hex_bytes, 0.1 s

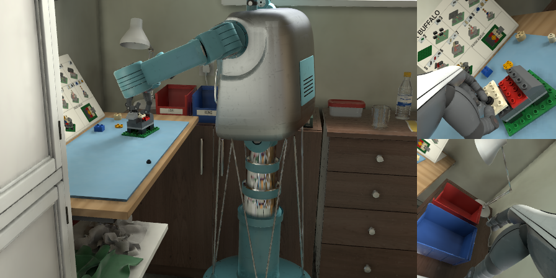R 134 273 2336, 0 100 0, -90 0 43, 96, tips 15 -12 123, 21 106 124, 4 106 125. L -255 469 1819, -2 100 1, 95 2 -32, 3, tips 18 -34 106, 18 -60 105, 7 -43 74. Base. Camera 557, 0 29 96, 100 0 0

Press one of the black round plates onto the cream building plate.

8008008008008008000008008008008008008008008008008047FB7D7800800800F54800800800800800800800800800800800800
